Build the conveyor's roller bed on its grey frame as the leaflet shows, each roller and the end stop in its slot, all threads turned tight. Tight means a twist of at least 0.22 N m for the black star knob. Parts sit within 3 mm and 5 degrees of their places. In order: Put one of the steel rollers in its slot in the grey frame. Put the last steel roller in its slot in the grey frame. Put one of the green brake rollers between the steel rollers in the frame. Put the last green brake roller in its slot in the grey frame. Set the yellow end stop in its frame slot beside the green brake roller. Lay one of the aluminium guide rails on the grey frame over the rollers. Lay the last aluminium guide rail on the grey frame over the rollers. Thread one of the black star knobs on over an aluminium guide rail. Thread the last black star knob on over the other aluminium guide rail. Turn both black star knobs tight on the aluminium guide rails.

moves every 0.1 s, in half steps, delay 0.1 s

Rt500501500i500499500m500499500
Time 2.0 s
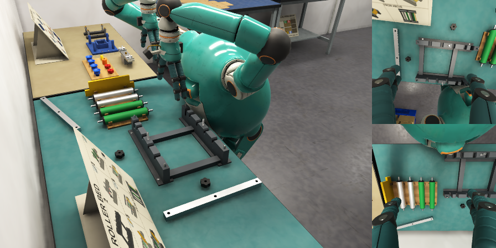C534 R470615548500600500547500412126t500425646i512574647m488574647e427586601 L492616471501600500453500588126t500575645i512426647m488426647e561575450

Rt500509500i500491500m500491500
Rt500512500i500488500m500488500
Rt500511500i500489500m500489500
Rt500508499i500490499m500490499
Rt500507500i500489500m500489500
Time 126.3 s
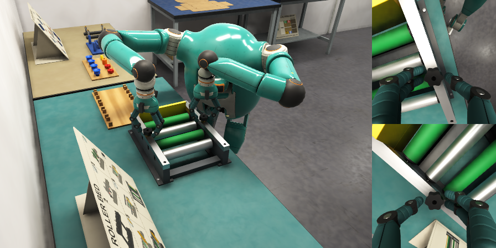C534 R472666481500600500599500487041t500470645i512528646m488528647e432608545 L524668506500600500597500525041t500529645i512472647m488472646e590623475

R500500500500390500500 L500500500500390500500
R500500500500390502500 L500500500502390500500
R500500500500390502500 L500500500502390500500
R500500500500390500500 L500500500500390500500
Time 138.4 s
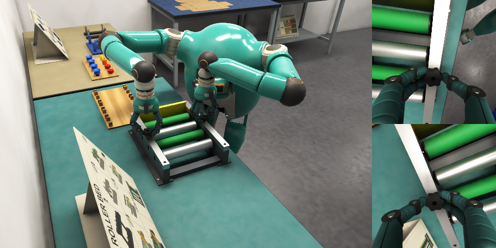C534 R472667482500600500600500491024t500478644i512519646m488521646e432609545 L524669506500600500595500530024t500521645i512479646m488481646e591624475

R500498498500562500500 L498500502500566500500
R500498498498524500500 L499498504500526500500i500525490m500520492
hold
hold
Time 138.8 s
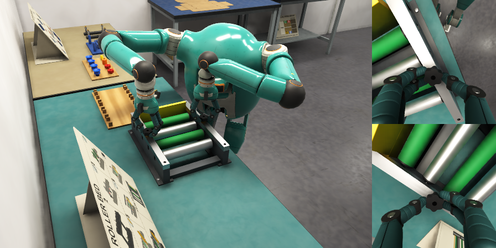C534 R472667482500600500590500456024t500478644i512518645m488521646e431608545 L524669505500600500600500492024t500521645i512478646m488482646e591624475

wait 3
Rt500515495i500490497m500487496 Lt500484494i500514496m500510497
R497500496500502500500t500499500i500499500m500499500 Lt500499500i500501500m500501500
Rt500499500i500501500m500501500 Lt500501500i500499500m500499500
R498498498t500498500i500503500m500503500 Lt500503500i500498500m500497500
R498488498t500497500i500503500m500504500 L499490504t500503500i500497500m500497500
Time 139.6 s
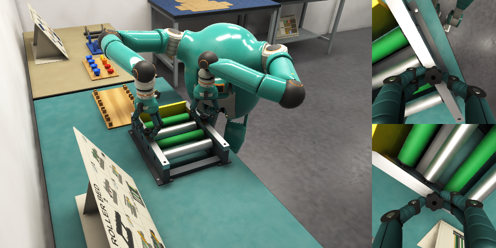C534 R472667482500600500590500456028t500476645i512520646m488522647e432608545 L524669505500600500600500492028t500523645i512477647m488481646e591624475

R498474500t500492500i500509500m500509500 L500478502t500507500i500492500m500491500e502482500
R494454511500496500500t500490501i500513500m500510500 L508458499500496500500t500512500i500490500m500486500e506468501
R485442524500492500500i500512500 L519446491500492500500t500509500m500489500e520462501
R471442547500482500500i500506500 L536442482500484500500t500505500e545440505
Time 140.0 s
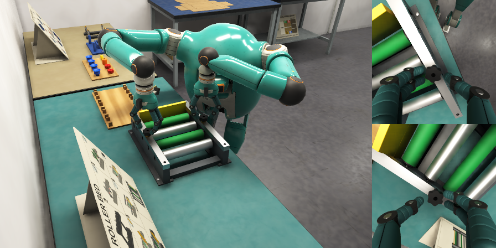C534 R470659483500600500590500457046t500468645i512531646m488531647e430604548 L525662505500600500600500493046t500533645i512469647m488470646e592618475

R457448565500474500500 L555446474500476500500e566442508
R451454576502470500500 L568450468500470500500e582464508
R448460583502468500500e459486579 L576454464502466500500e587476511
R446456583502468500500 L577454462502466500500e588478517
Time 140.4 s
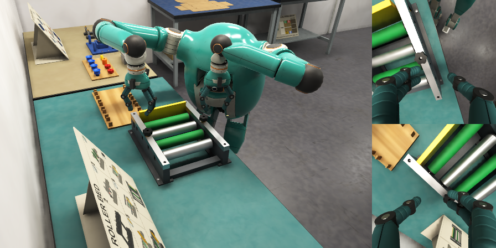C534 R461649498500600500597500475051t500465646i512534646m488534647e421600564 L538651499500600500599500512052t500535645i512466647m488466646e610609477

R445454581500468500500 L577454462500466500500e582478524
R447462579502470500500 L574460465500468498500e573482525
R452462572502472500500 L566462468500472498500e563482527
R466470554502478502500 L549470476500480498500
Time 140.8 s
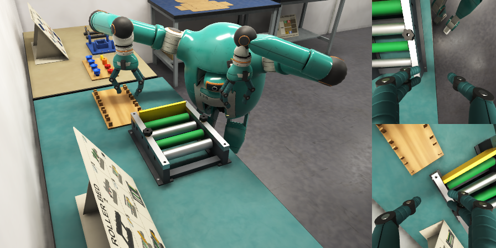C534 R449639515500600499600500499051t500465646i512534646m488534647e415599583 L554641491500600500593500536052t500535645i512466647m488466646e627605483

R479480534502486502500 L530480485500486500500
R488492514502494500500 L513494492
R496498503
hold
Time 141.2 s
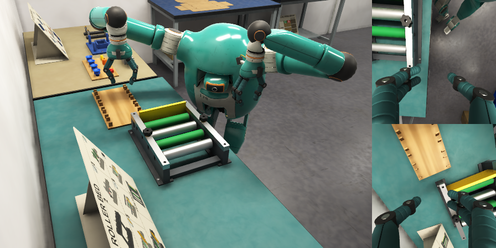C534 R445635522500600500600500508051t500465646i512534646m488534647e414598587 L560637488500600500590500544052t500535645i512466647m488466646e631604485

L500500500
hold
hold
hold
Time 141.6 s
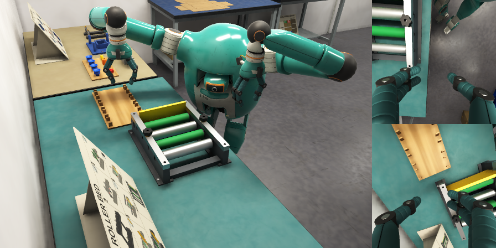C534 R445636522500600500600500508051t500465646i512534646m488534647e415598587 L560637488500600500590500544052t500535645i512466647m488466646e630604484

hold
hold
hold
hold
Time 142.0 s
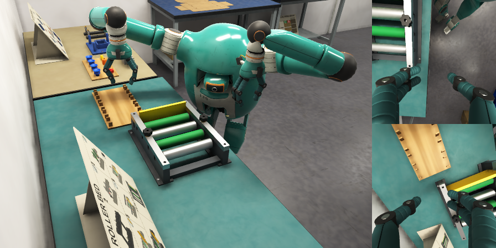C534 R445636522500600500600500508051t500465646i512534646m488534647e415598587 L560637488500600500590500544052t500535645i512466647m488466646e630604484

done
